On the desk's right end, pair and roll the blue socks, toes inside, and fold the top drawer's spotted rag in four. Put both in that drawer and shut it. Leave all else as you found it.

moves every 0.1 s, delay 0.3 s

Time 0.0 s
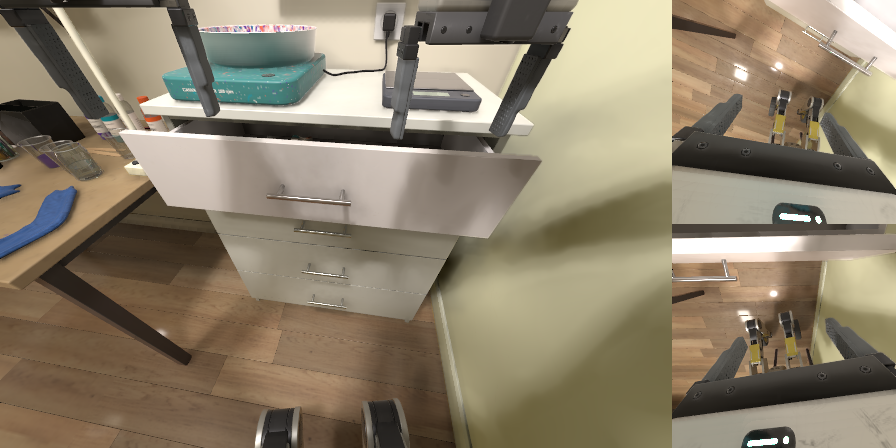C544 R533527317500600500600500507110e594484281 L451521316500600500600500508110e403480263

hold
R500498500 L500498500
R500494500e500494500 L500494500e500494500
R500488500e500487500 L500488500e500487500
R500483500e500482500 L500483500e500482500
R500478500e500480500 L500478500e500480500
R500475500e499478500 L500475500e501479500
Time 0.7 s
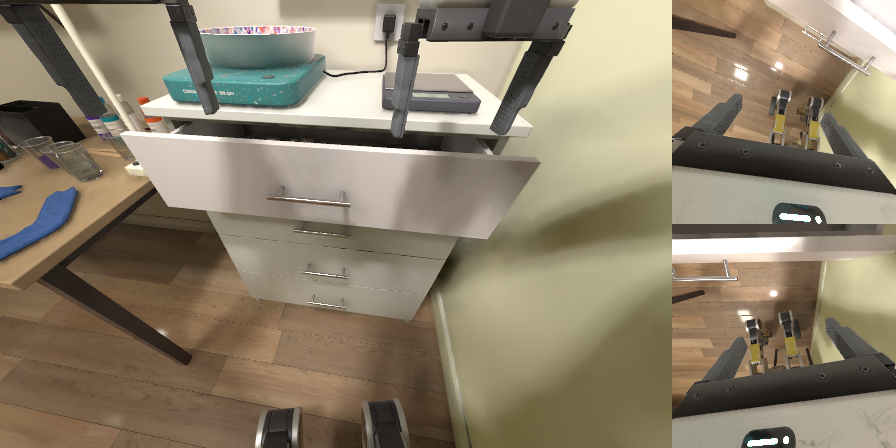C544 R533526317500600500600500507110e594485281 L451521316500600500600500508110e403480263

R500476500e499479500 L500476500e501479500
R500479500e500480500 L500479500e501480500
R500482500e500481500 L500481500e500481500
R500481500e500481500 L500481500e500481500
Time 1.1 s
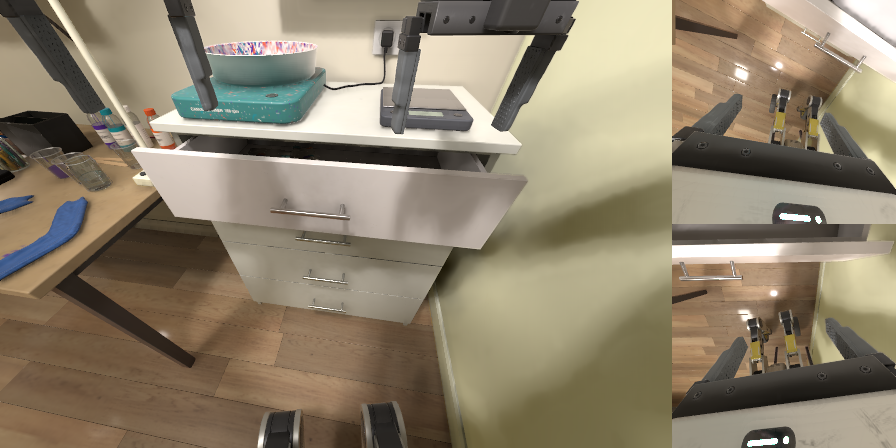C544 R533525317500600500600500507110e594483281 L451519316500600500600500508110e404479263

R500481500e500481500 L500482500e500481500
R500481500e500481500 L500481500e500481500
R500482500e500481500 L500482500e500481500
R500481500e500481500 L500481500e500481500
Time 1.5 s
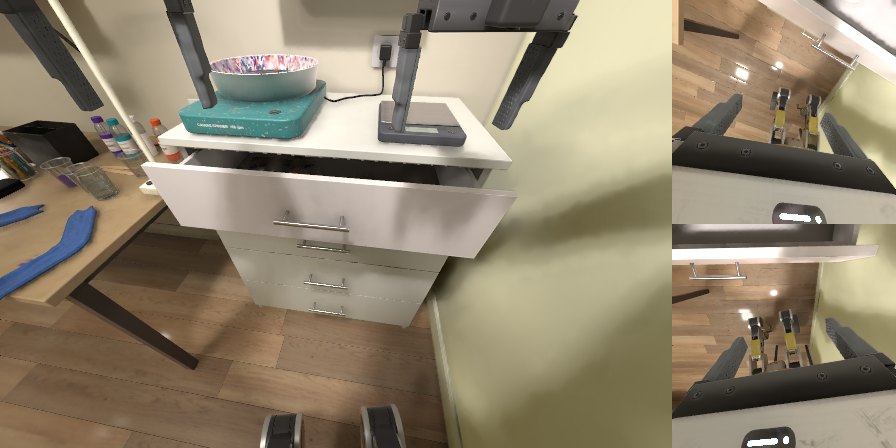C544 R533525317500600500600500507110e594484281 L451519316500600500600500508110e404480263

R500481500e500481500 L500481500e500481500
R500481500e500481500 L500481500e500481500
R500482500e501481500 L500482500e499481500
R500482500e501480500 L500482500e499480500
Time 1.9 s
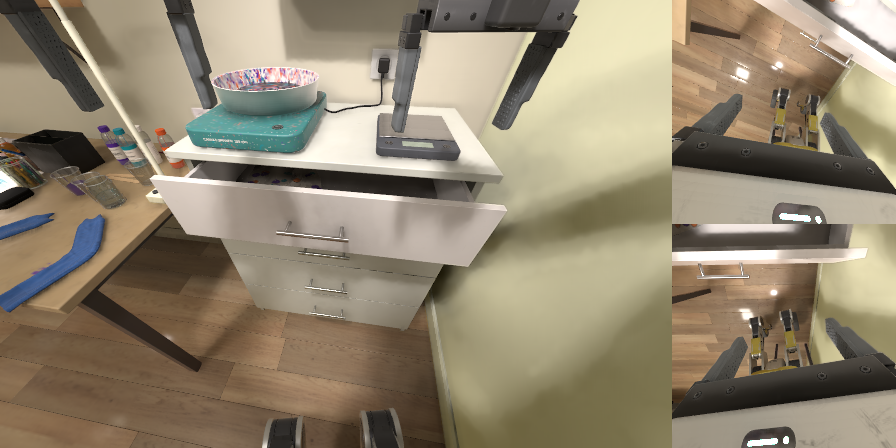C544 R533525317500600500600500507110e594484281 L451519316500600500600500508110e404480263

R500480500e500480500 L500480500e500479500
R500481500e500480500 L500481500e500480500
R500486500e501482501 L500486500e498482500
R500492500e501488501 L500492500e498488500
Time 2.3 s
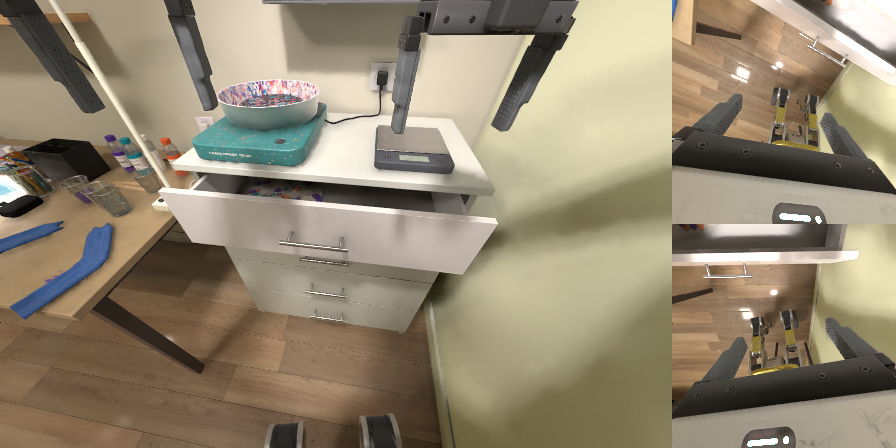C544 R533525317500600500600500507110e594483281 L451519316500600500600500508110e404479263

hold
hold
hold
hold
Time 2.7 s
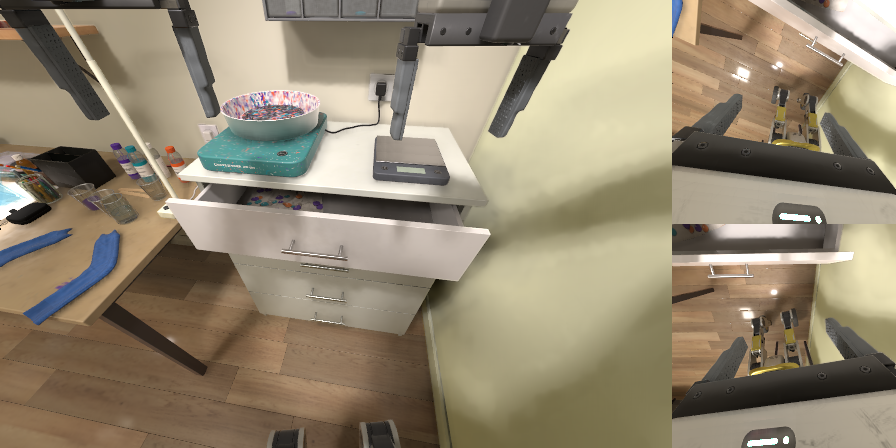C544 R533527317500600500600500507110e594484281 L451521316500600500600500507110e403480263

hold
B500500501
B500500506
B500500513
B500500521
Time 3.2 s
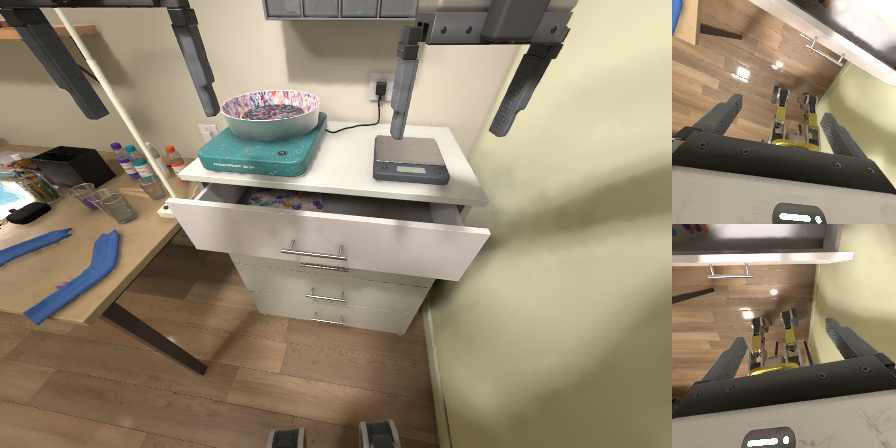C544 R533527317500600500600500507110e594484281 L451521316500600500600500508110e403480264

L499500500 B500500529
R499500500 B500500536
B500500542
L499500500 B500500549
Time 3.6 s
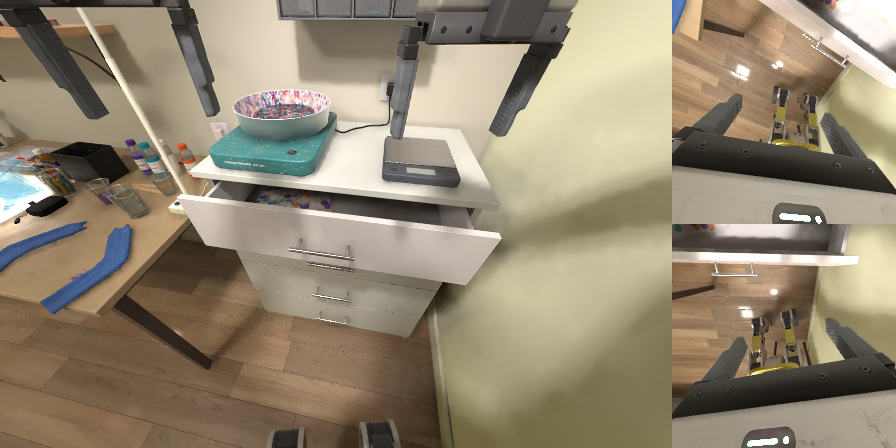C544 R533527317500600500600500507110e594484281 L451521316500600500600500508110e403480263

B500500555
B500500561
B500500566
B500500570
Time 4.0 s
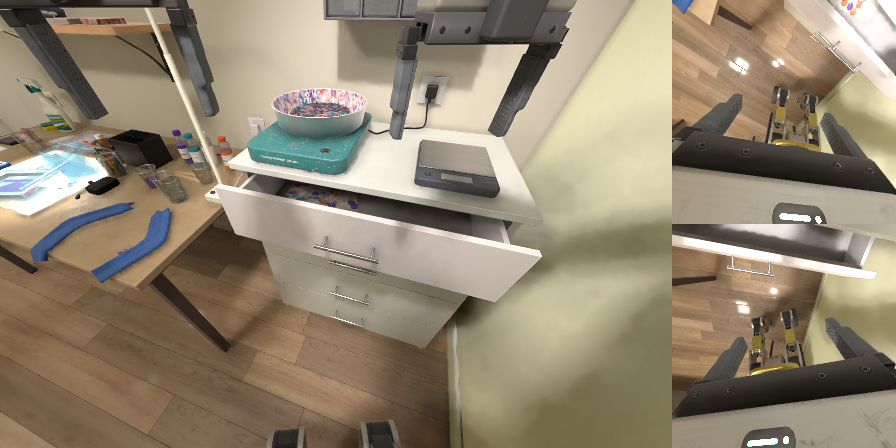C544 R532527317500600500600500507110e595484279 L451521316500600500600500508110e404480266

L500500499 B500500573
R499500500 B500500577
B500500579
B500500581
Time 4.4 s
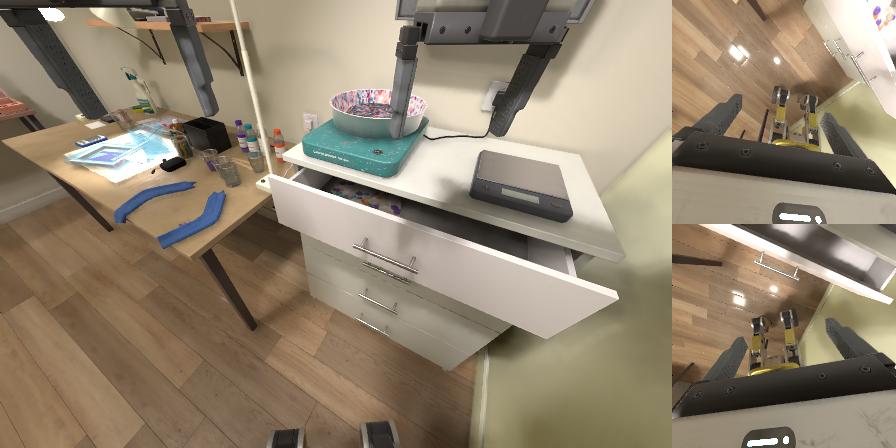C544 R532527317500600500600500507110e596484278 L451521316500600500600500508110e404480266

B500500581
B500500582
B500500581
B500500580
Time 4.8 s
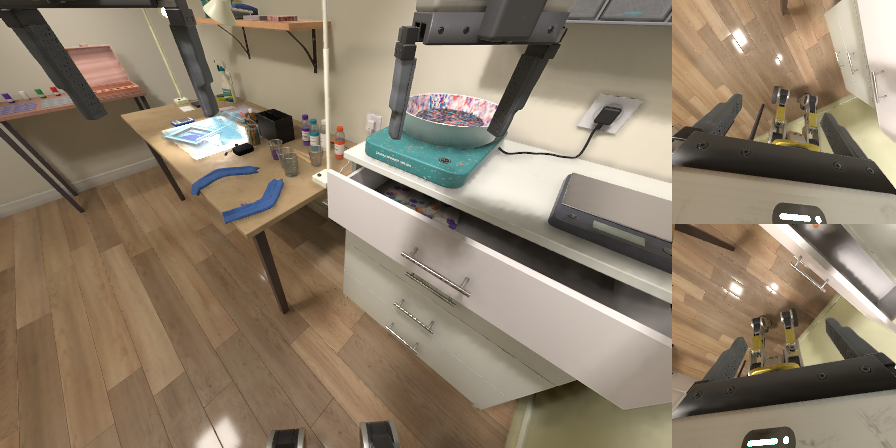C544 R532527317500600500600500507110e594484281 L451521315500600500600500508110e403480263

B500500577
B500500575
B500500571
B500500567
